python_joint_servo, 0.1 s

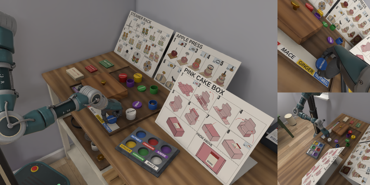R joints -40 31 27 113 35 -46 7, 306 -427 23, 1 -1 -100, 97 -25 1, 43, tips 15 14 124, 24 72 126, 7 72 125, -10 40 65, -21 39 59. Torso joints 801. Base. Camera -354 -976 812, 68 42 -60, 53 -85 1
arm.servo_j([-0.693, 0.533, 0.469, 1.964, 0.613, -0.808, 0.123])
arm.gripper.move(0.043)
arm.move_thumb(0.015, 0.014, 0.124)
arm.move_index(0.024, 0.072, 0.126)
arm.move_middle(0.007, 0.072, 0.125)
arm.move_ring(-0.010, 0.040, 0.065)
arm.move_little(-0.021, 0.039, 0.059)
torso.move(0.801)
base.move(0.000, 0.000, 0.000)

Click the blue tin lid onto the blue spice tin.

arm.servo_j([-0.695, 0.533, 0.469, 1.967, 0.611, -0.815, 0.125])
arm.gripper.move(0.027)
arm.move_thumb(0.017, 0.038, 0.120)
arm.move_index(0.023, 0.061, 0.123)
arm.move_middle(0.006, 0.062, 0.122)
arm.move_ring(-0.010, 0.040, 0.062)
arm.move_little(-0.020, 0.040, 0.056)
